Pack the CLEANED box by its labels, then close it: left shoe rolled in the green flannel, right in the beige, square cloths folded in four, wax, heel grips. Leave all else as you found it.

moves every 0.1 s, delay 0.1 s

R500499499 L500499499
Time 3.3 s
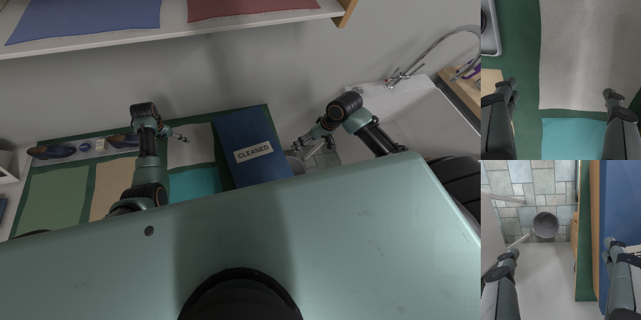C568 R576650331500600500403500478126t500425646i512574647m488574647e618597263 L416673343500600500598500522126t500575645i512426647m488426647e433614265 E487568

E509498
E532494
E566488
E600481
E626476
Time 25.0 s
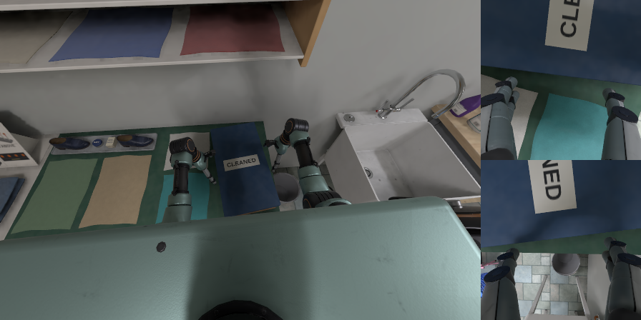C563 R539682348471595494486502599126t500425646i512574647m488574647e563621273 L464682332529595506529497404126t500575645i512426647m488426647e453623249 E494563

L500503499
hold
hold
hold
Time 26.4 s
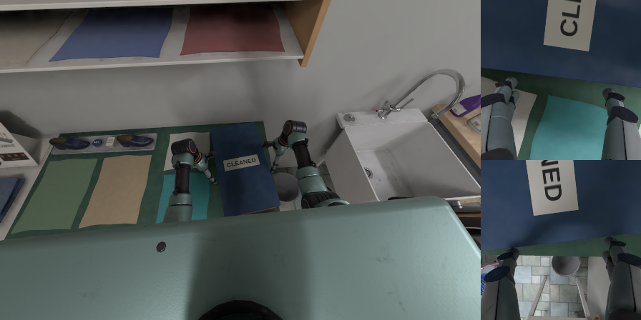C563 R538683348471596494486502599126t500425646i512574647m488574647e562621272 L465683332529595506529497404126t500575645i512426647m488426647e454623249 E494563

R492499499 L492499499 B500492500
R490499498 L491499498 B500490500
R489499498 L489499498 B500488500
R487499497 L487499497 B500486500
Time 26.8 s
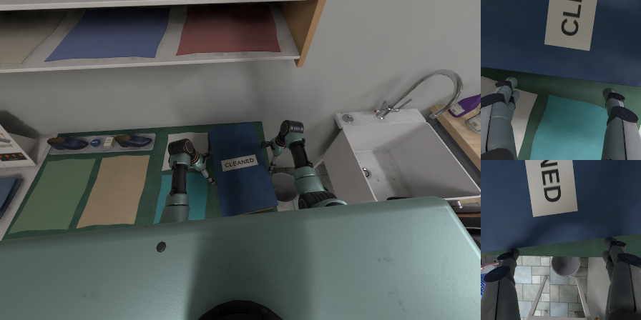C563 R535683348471596494486502599126t500425646i512574647m488574647e559621272 L462683332529595506529497404126t500575645i512426647m488426647e451623249 E494563

R485499497 L485499498 B500485500
R485499497 L486499497 B500485500
R486499498 L486499498 B500485500
R488499498 L487499498 B500487500
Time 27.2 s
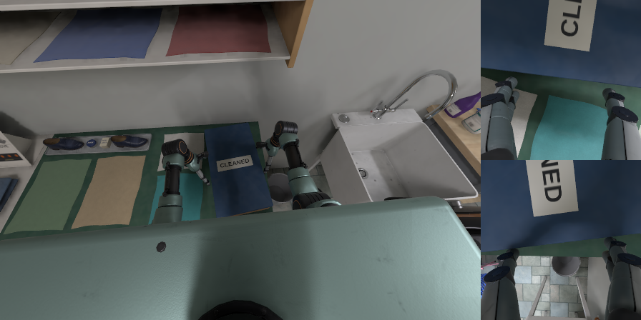C563 R529683347471596494486502599126t500425646i512574647m488574647e554621271 L456683331529595506529497404126t500575645i512426647m488426647e445624248 E494563

R490499498 L489499498 B500489500
R492499498 L492499498 B500492500
R494499499 L495500498 B500495500
hold
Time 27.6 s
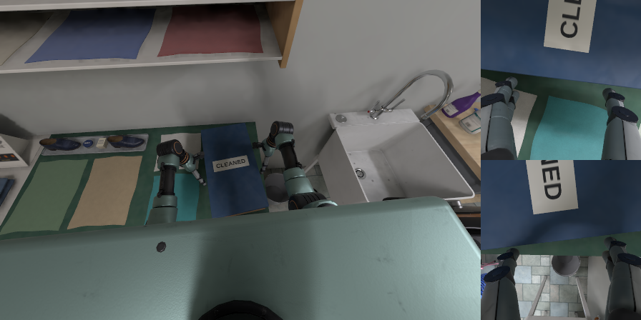C563 R525683347471595494486502599126t500425646i512574647m488574647e551621271 L451683331529595506529497404126t500575645i512426647m488426647e442624248 E494563

hold
L499499499
hold
hold
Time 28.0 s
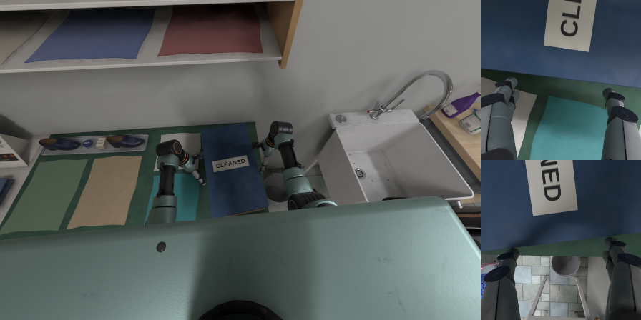C563 R525683347471596494486502599126t500425646i512574647m488574647e552621271 L451683331529595506529497404126t500575645i512426647m488426647e442624248 E494563

hold
R500499499 L501499499
L502499499
R499499499 L503499500
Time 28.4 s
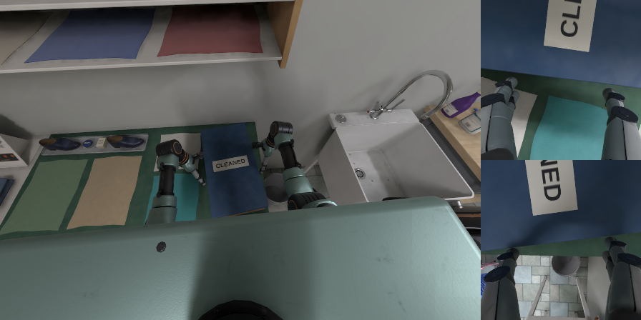C563 R525683347471596494486502599126t500425646i512574647m488574647e551621271 L451683331529595506529497404126t500575645i512426647m488426647e442624248 E494563

R499499499 L503499500
R499499499 L503499500
R499499499 L504499499
L503499499
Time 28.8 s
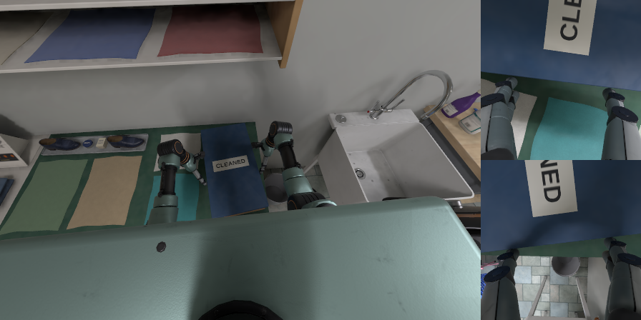C563 R524683347471596494486502599126t500425646i512574647m488574647e551621271 L453683331529595506529497404126t500575645i512426647m488426647e443624248 E494563

L502499499
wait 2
R499499498
L501499500
R499497498 L502498500
R499496499 L502496499
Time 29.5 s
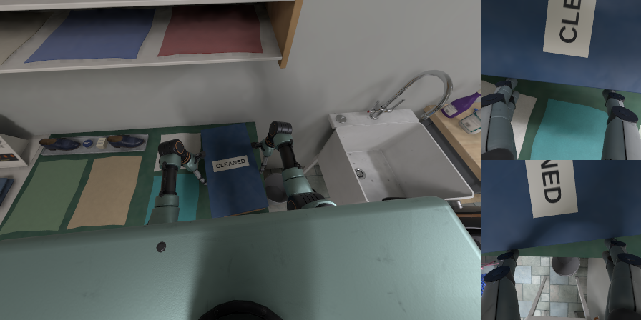C563 R524683347471596494486502599126t500425646i512574647m488574647e551621271 L453683331529595506528497404126t500575645i512426647m488426647e444624248 E494563

R499493499 L502492499
R499490499 L501490499
R499488498 L501488500
R499488498 L501489499
